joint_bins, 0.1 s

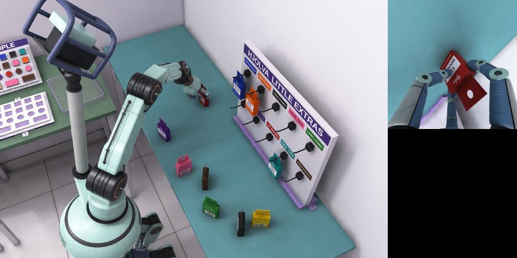R joints -41 36 79 -36 38 58, 538 392 885, 45 5 -89, 88 9 46, 48, tips 0 -10 147, 38 20 147, -39 20 147. Torso joints 185. Base. Camera -35 -839 2231, 26 59 -76, 91 -42 -2

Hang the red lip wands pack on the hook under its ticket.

128 128 128 128 128 128 57 128 128 128 128 128 128 128 128 128 128 128 128 128
